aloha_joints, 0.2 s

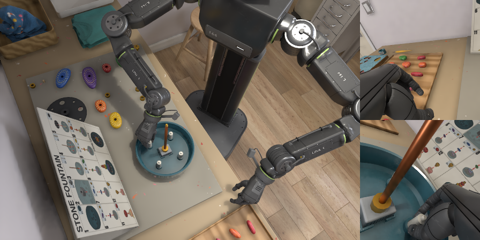R joints 74 31 -101 101 32 -62 88, 540 -55 52, 1 8 -100, 100 4 1, 5, tips 13 26 104, 13 51 106, 6 38 53, -8 35 47, -18 34 43. L joints 63 73 -82 107 47 -34 77, 551 304 123, 17 -39 -90, -96 -26 -8, 15, tips 13 -20 104, 13 -59 105, 6 -37 62, -8 -33 55, -18 -33 50. Torso joints 740. Base. Camera 884 227 1068, -43 -21 -88, -55 83 7
[1.106, 1.279, -1.436, 1.869, 0.815, -0.589, 1.339, 0.19, 0.013, -0.020, 0.104, 0.013, -0.059, 0.105, 0.006, -0.037, 0.062, -0.008, -0.033, 0.055, -0.018, -0.033, 0.050, 1.285, 0.545, -1.767, 1.758, 0.567, -1.080, 1.539, 0.06, 0.013, 0.026, 0.104, 0.013, 0.051, 0.106, 0.006, 0.038, 0.053, -0.008, 0.035, 0.047, -0.018, 0.034, 0.043, 0.740, 0.000, 0.000, 0.000]

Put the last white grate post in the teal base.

[1.106, 1.279, -1.436, 1.869, 0.815, -0.589, 1.339, 0.19, 0.013, -0.020, 0.104, 0.012, -0.059, 0.105, 0.005, -0.037, 0.062, -0.008, -0.033, 0.055, -0.018, -0.033, 0.050, 1.285, 0.545, -1.767, 1.758, 0.567, -1.080, 1.539, 0.08, 0.013, 0.026, 0.104, 0.013, 0.051, 0.105, 0.005, 0.038, 0.053, -0.008, 0.035, 0.048, -0.018, 0.034, 0.043, 0.740, 0.000, 0.000, 0.000]
